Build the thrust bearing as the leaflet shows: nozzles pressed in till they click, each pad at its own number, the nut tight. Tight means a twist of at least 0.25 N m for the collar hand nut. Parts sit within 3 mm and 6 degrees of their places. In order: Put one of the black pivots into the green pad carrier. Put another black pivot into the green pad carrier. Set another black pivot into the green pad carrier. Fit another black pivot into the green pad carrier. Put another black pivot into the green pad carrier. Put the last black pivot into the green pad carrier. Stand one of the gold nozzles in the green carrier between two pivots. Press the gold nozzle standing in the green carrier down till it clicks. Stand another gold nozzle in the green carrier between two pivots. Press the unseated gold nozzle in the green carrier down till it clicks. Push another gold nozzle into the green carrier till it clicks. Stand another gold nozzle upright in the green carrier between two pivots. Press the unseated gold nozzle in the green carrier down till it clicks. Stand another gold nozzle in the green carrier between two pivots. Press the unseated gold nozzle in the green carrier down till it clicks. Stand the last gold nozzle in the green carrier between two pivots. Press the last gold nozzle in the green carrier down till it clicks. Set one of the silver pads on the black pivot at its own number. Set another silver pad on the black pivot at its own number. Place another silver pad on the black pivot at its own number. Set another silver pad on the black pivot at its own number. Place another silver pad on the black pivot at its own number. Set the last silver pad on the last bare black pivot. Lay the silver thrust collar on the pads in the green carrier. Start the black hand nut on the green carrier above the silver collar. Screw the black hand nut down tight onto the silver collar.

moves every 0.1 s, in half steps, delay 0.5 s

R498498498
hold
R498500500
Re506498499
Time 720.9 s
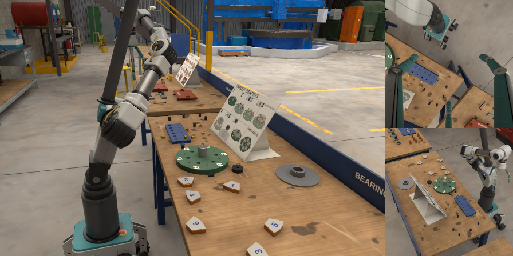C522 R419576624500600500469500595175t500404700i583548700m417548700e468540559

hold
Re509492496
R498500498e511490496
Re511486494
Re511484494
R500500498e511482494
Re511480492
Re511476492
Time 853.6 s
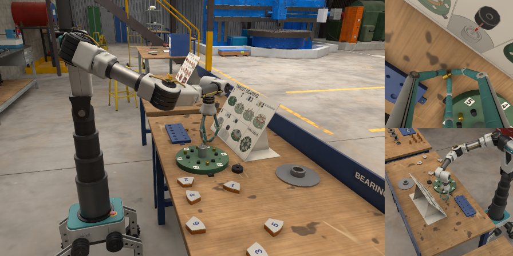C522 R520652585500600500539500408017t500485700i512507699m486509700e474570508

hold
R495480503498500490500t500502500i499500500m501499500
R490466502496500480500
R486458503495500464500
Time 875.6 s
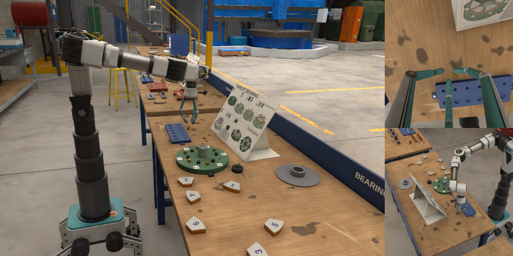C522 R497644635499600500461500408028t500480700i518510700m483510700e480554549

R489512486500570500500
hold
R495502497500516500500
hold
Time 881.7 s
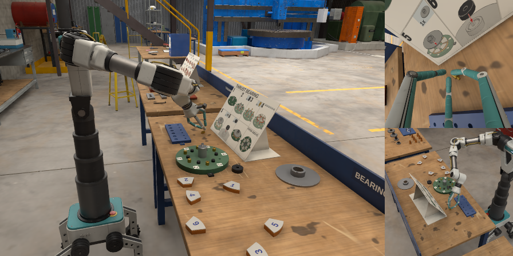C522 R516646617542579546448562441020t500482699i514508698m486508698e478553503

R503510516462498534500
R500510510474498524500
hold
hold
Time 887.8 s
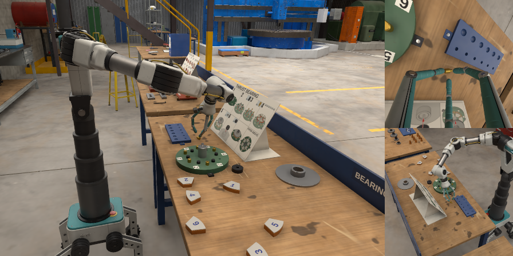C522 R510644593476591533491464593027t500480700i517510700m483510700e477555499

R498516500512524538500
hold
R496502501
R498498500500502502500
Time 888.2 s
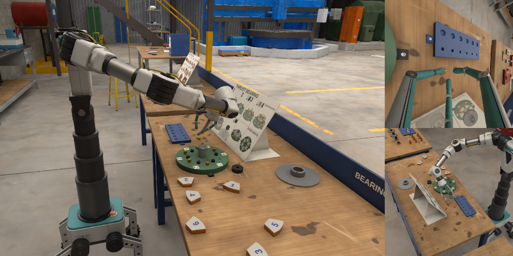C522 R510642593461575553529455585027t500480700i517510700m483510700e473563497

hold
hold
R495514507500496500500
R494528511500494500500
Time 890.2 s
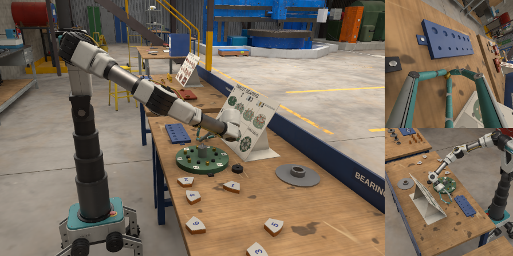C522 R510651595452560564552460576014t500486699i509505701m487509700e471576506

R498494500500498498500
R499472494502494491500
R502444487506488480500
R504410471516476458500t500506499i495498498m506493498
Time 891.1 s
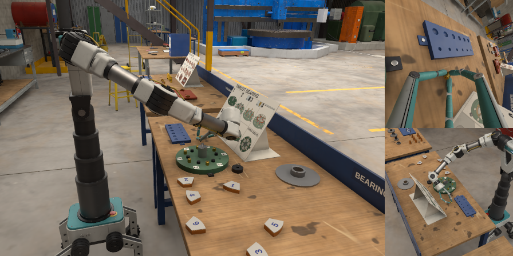C522 R510649594453561564548457576010t500487699i507504699m488508699e471574504

R523480405521436414500
R523488405517434415500
R524492407513432416500
R524492407507430417500i497497498m508493496
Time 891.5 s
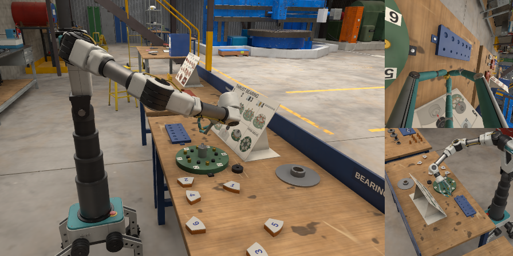C522 R513635585463568563512436576011t500487699i506504699m487508700e469564488

R524494407503428416500
R523494405501426416500
R525500403497426417500
R526506399494426420500
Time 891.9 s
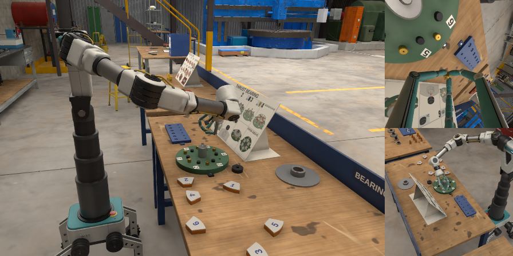C522 R518631570476575561457435563011t500487699i507504699m487508700e463559475

R529520394490426422500m507493497
R527534394487428427500m508493497
R524546407486438440500t500508497i495497498m509492496
R518548429488452453500i494496498m510491496
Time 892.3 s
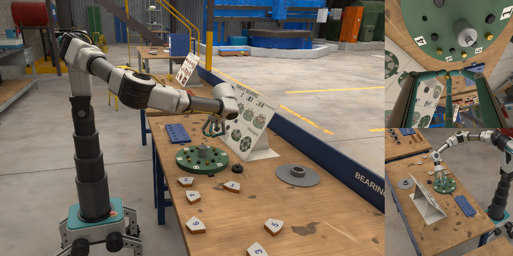C522 R523631555489581557414464535011t500487699i507504699m488508699e457556466

R512536457492470471500i495497499m509492497
Rt500506499i497498499m507493497
R500506492
hold
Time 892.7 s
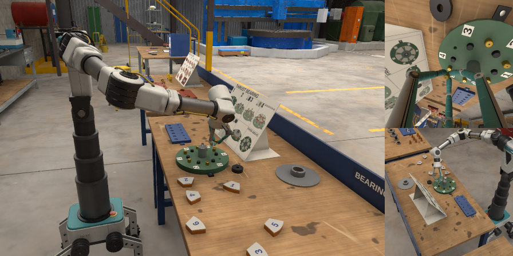C522 R528634539503585552400505498011t500487699i507504699m488508699e449554458

Rt499507498
hold
R496498501
R498506498
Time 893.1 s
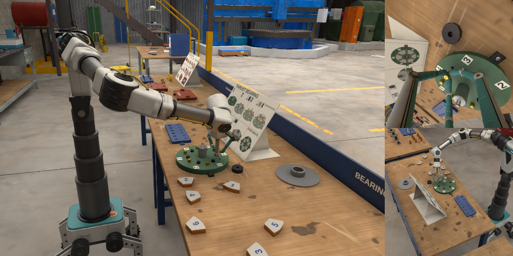C522 R532641529510587549406524476011t500487699i507504699m487508700e446555456

R499514496502500500500
R499522496
R498524498
hold
R496508503i498498499
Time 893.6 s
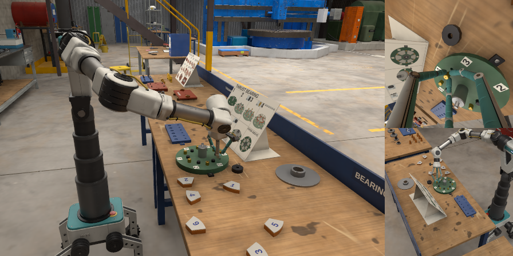C522 R532641529510587549406525476011t500487700i507504699m487508700e446555456

Rt500508497m508492496
Ri497497499m509491496
Rt499509497i496497499m510491496
hold
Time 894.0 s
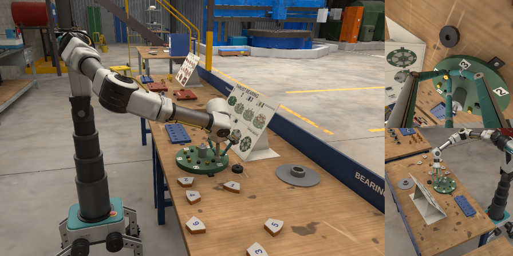C522 R532645528510586550406525476011t500487700i507504699m487508700e446556456

Rt499511496i494495498m513489495
R497506505496500499500t499513495i491494496m515488493
R495510507491500498500t499513495m515487493
R495510507
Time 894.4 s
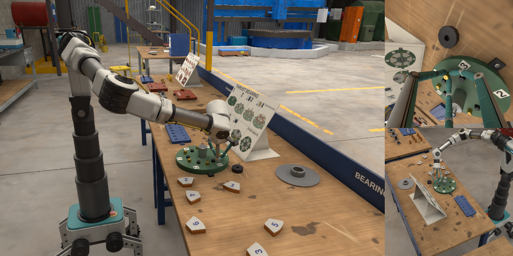C522 R532645528510586550406525476010t500487699i507503699m487507699e446557456

R495508505494500499500t499512496
hold
hold
Rt499513496i493495498
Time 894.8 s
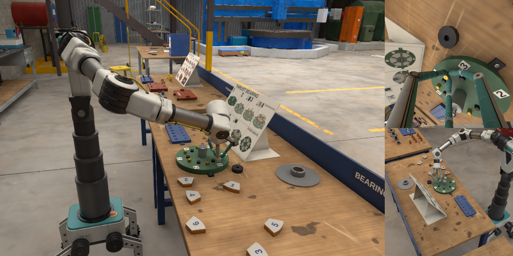C522 R532645528510586550406525476009t500488699i506503699m487507699e446557456

hold
Rt499510497i495497498m512491495
R496500503t500503499i498499499m504497499
R498494502t500499500i500500499m499500500
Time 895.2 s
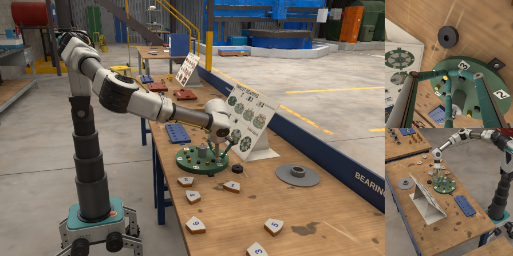C522 R532646528511588547406525475009t500488699i505502698m487507699e447556456

Rt500499500i501501500m499500500
R497492505498500500500t500498500i502501500m499501500
R496490511484500503500t500498500i502501500m498501500
R497488517467500507500t500494500i507504501m495502500
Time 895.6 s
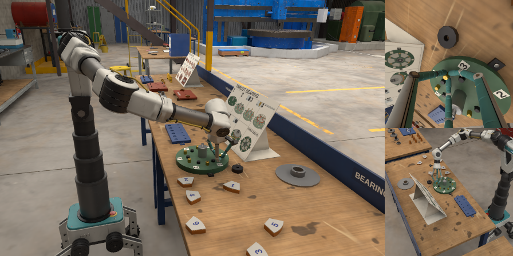C522 R532646528511588547406525475009t500487699i506502698m487507699e447556457

R499482525448500513500t500493500i511507501m494503500e567478556
R503474526438500515500t500494500m497502500e583474575
R505462524436500515500t500498501
R504456520441500512500
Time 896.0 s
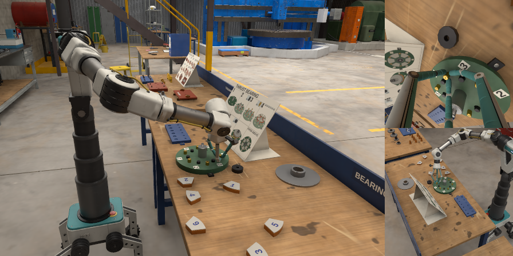C522 R532646528511588546406525475014t500485699i507504698m485508699e447556457

R502462512457500509500i501501500
hold
hold
hold
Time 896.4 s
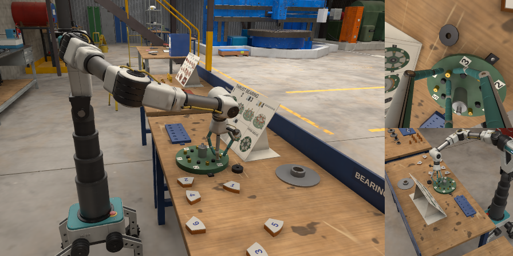C522 R531644530505597523405511470031t500478699i518510699m480511699e455553463

hold
hold
Rt500504500i498499501m503499500
R496498503t500506500i497498501m505498500
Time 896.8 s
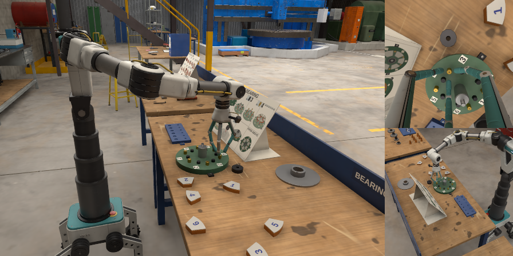C522 R532640530500600501405500469032t500478700i519511699m480511699e464550473

R496498503500502500500t500506500i496498500
R496500503t500506500i495497500m504498500
Rt500506500i495497500m504497500
R498500500500502498500t500506500i495497500m504497500
Rt500506500i495497500m504497500
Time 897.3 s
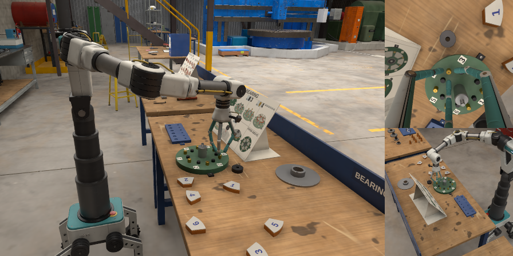C522 R532640530500600500405499469031t500479700i519511699m481511699e465550474

R496498501500502500500t500506500i495497500m504498500
R496498503500502500500t500506500i495497500m504498500
R496500503i495497500m504498500
R496500503500502500500i495497500m504498500
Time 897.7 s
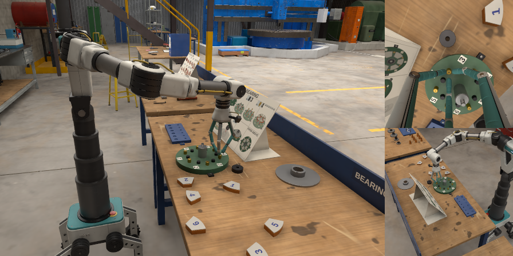C522 R532640530499600500405499469016t500487700i513508700m486508699e465550474

R496500501t500502499m505497500
R498502500t500502499m505497500
R498506500t500506498i493496497m505497498
R498512500t500507498i492495497m506497497
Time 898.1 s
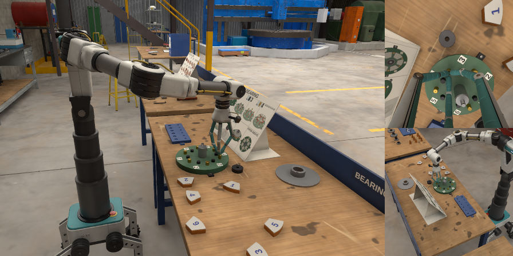C522 R532640530500600500404500470003t500495700i507504700m491505699e465550474

R496518501i492495497
R494524501t500508497i490494496m508495496
R494528501t500512495i484490493m513492494
R494528501t500514494i482489492m516490492
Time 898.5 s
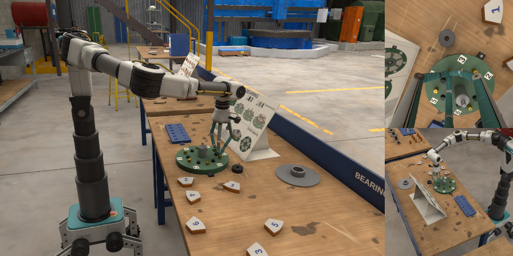C522 R532641530500600500404500471000t500495700i506504701m494503701e465550474

Ri483490493m515491493
Rt500509497i490493496m509494496
hold
hold
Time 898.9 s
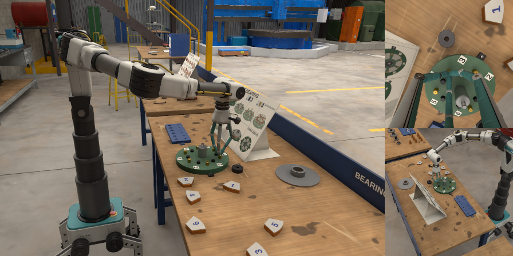C522 R532641530500600500404500471000t500496700i505504700m495504700e465551474

R489490494500502502500t500505498i493495497m506496497
R481462486500504502500t500489500i507503500m493503499
R461438457500516500500t500472501i523512501m478512501
R438418429500526500500t500468501i527515501m474515501
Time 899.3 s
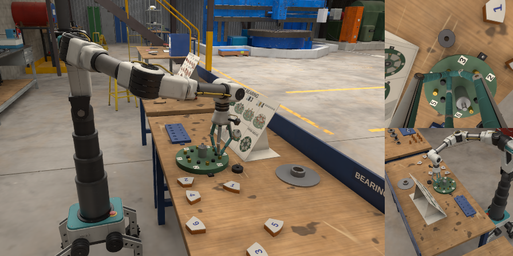C522 R532643530500600500404500472000t500497699i504504699m495504699e465551474

R414434399500540500500i521512500
R398458382500548500500t500491499
R393482375500554500500
R390498373500556500500
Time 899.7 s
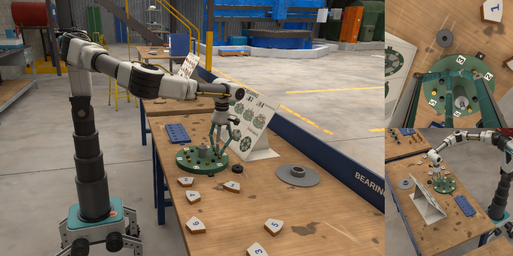C522 R531641529499600500404499473004t500492699i507505699m492505698e464551473

R393520377500554502500
R401542386500548502500
R420558408498538502500
R442560434498528502500
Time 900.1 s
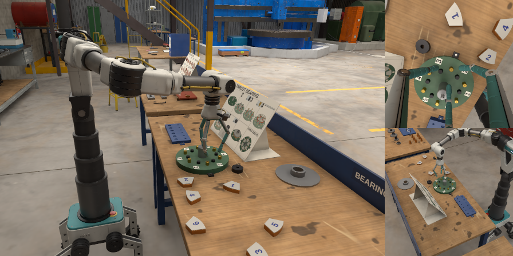C522 R518632514501600500400501493061t500463700i532519699m468519700e453545459

R464544463
R482524481500508500500
hold
hold
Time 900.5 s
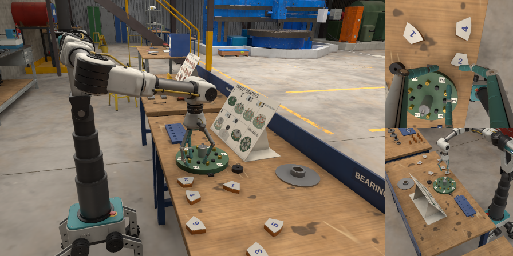C522 R502635495500600500402500522062t500462699i532519699m468519700e434540445

hold
R498498502
hold
hold
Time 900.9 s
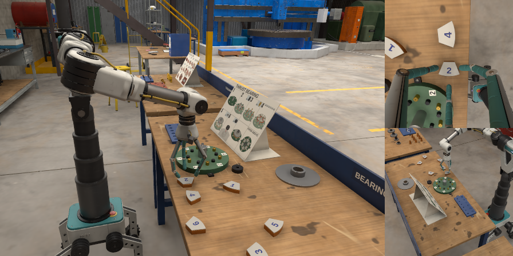C522 R497642488500600500405500531062t500462699i532519699m468519700e427538442

hold
R498498502
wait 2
R496514503
R496528501
R496542501
R498544500t500502500i498499500m503498499
R496532501t500505500i496498500m505497499
Rm504497500
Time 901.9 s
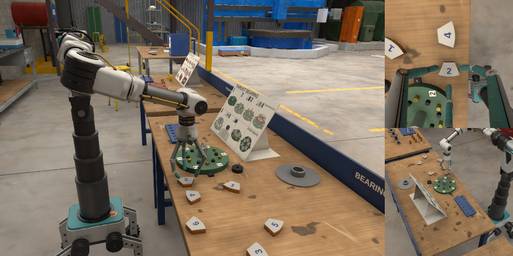C522 R497643488500600500405500531062t500462699i532519699m468519700e427538442

Rt500505500i496498500m504498500
Rt500505500i496497500m504498500
Ri496497500m504498500
Rt500499500i501500500m504498500
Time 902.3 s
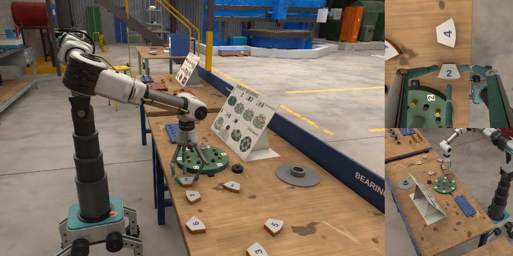C522 R497648488500600500405500531061t500463699i532519699m468519700e429540442

Ri501500500m504498500
Rm504498500
R498498502m504498500
Rt500504499i495497499m504497499
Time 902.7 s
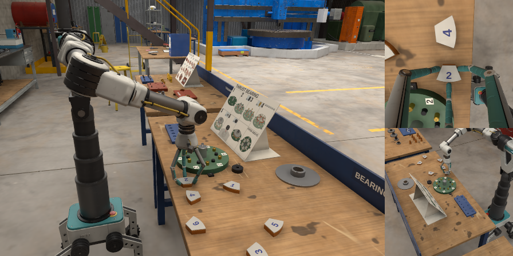C522 R497651488500600500405500531050t500469699i528516699m474515699e429540443

Rt500510498i487493497m511493497
Rt500516496i480489494m518489493
R498494502500496500500i480489494m519489493
R500476508500480500500i481488494
R504456518500458500500
R506440527500430500500
R509436533500406500500m518490494
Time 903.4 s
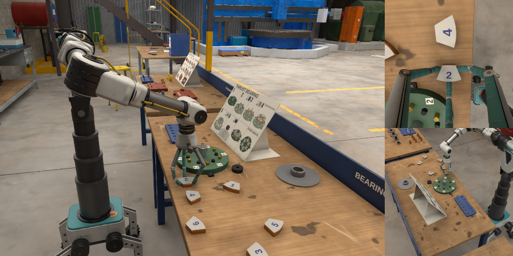C522 R497651488500600500405500531045t500470699i527516699m479512699e429540443

R510444539500390500500
R513456542500384500500
R514468546500380500500
R514476546500380500500e529502514
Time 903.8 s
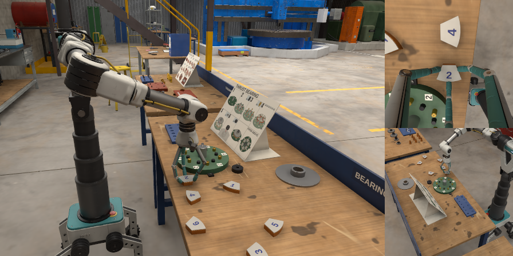C522 R497648489500600500402500519044t500470699i527516699m479512699e429540443

R514482548500380500500
R514486548500380498500
R514492546500380500500
R514494546500380500500
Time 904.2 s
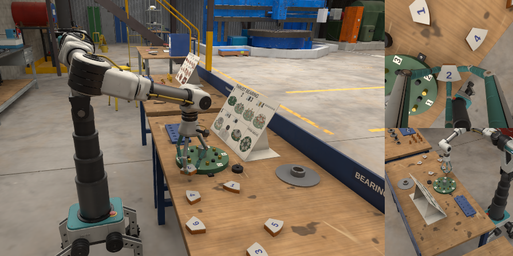C522 R499640495500600500407500462044t500470699i527516699m479512699e431540444

R516496548500380500500
R517498552500378500500
R517500554500378500500
R516502556500380500500
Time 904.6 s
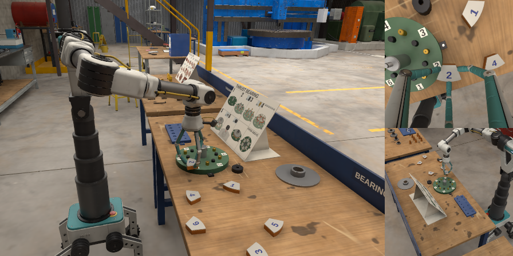C522 R502638502500600500449500414044t500470699i527516699m479512699e436541446

R516504558502392500500
R516506556502408500500
R512504540502436498500m519491494
hold
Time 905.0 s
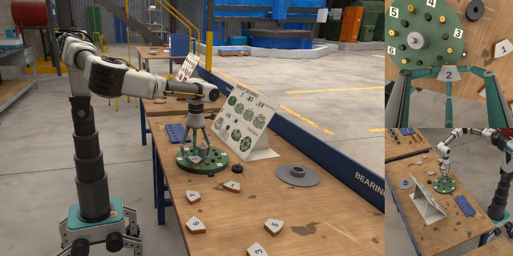C522 R505638509500600500512500401044t500470699i527516699m479512699e441543450

R500496510
hold
hold
hold
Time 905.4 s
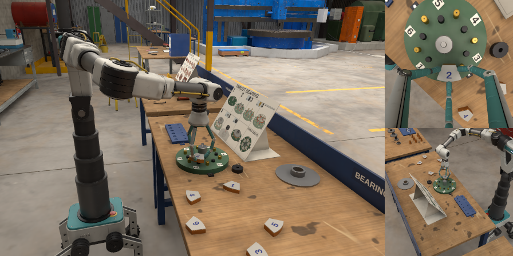C522 R508640518499600500563500423044t500470699i527516699m479512699e447545455

hold
hold
R496494501
hold
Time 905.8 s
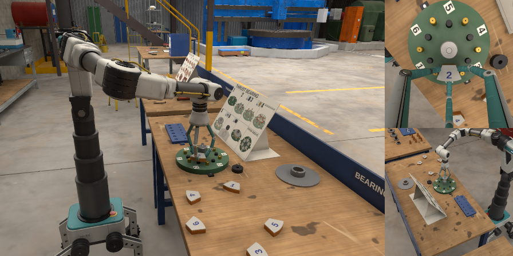C522 R509640520500600500571500430044t500470699i527516699m480513699e449546456

Ri480489494m517489494
R496494501
hold
R496494501498500500500
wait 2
R498504500498498500500
R498514498496498501500t500510498i486491496m514493496e505496503
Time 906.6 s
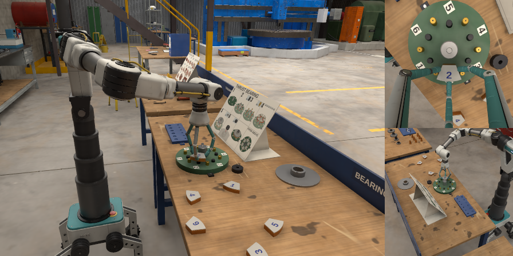C522 R508640519500600500571500430044t500470699i526516699m479512699e449546456

R496520499t500503499i495497499m505498499e505502505
R498520498t500499500i501500500m499500500e505502505
R498514500t500499500i501501500m499500500
Rt500498500i501501500m498501500
Rt500498500i502501500m498501500
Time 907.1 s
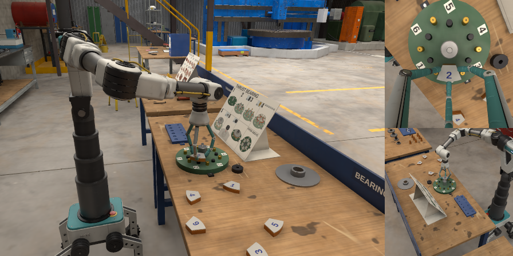C522 R508640519500600499571500430044t500470699i526516699m479512699e449546456

Rt500498500
Rm498501500
Rt500500501i499499500m495503500
Ri499499500m495503500
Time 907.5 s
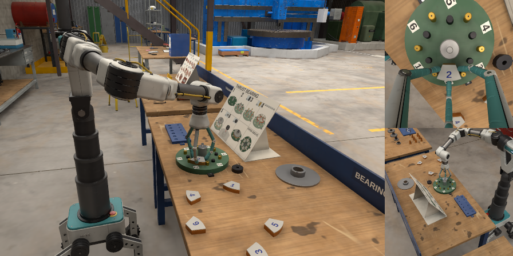C522 R508643519500600498572499430047t500468699i528517699m478513699e450546457

hold
R496492499t500498500i502501500m496502500
R496472491500504500500t500496500i503502500m496502500
R497450474500510500500
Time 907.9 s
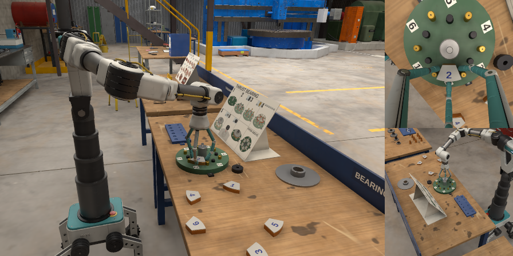C522 R508644519500600498572499430052t500466699i530518699m476514699e451547458

R497442437500526500500i502501500
R496446399500542500500
R495462368502562498500
R496476350502576498500
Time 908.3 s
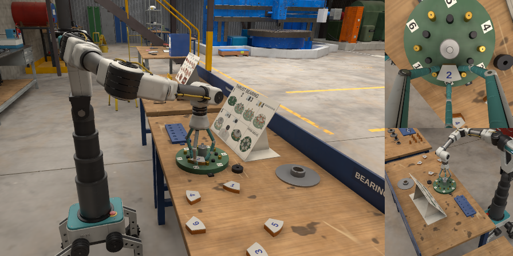C522 R508644519499600498572499430056t500465700i530518699m470517700e450547457

R494488342500586498500
R496492342500594498500
R496494340500598498500
R496496340500602498500
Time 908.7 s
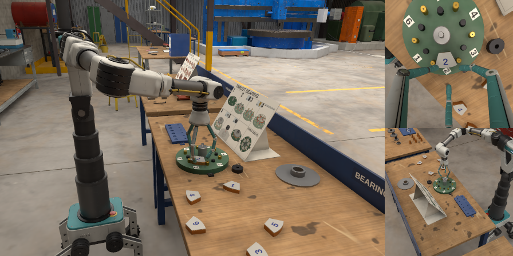C522 R508636509499600498561499421062t500463700i532519699m468519699e445543453

R496496340500604498500
R494498340500602500500
R496498340500598500500
R496502340500594498500
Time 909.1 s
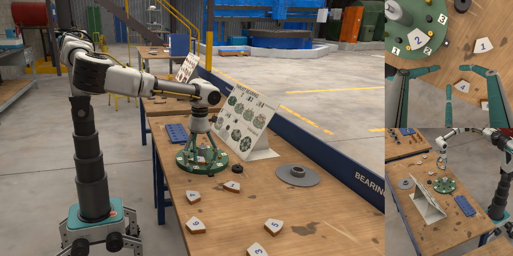C522 R508634484500600499519499402062t500463700i532519699m468519699e433539445

R494514344500584498500
R495526356500574498500
R494538381498556498500
R496542411498540498500
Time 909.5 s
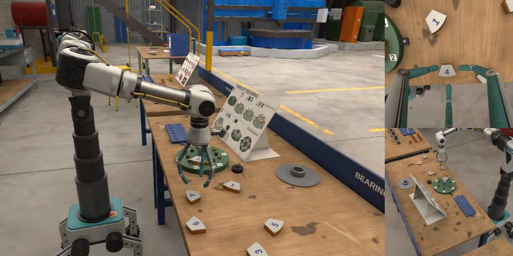C522 R507634459499600500464500407062t500463700i532519699m468519699e425536440

R497532447498524498500
R497516474
hold
hold
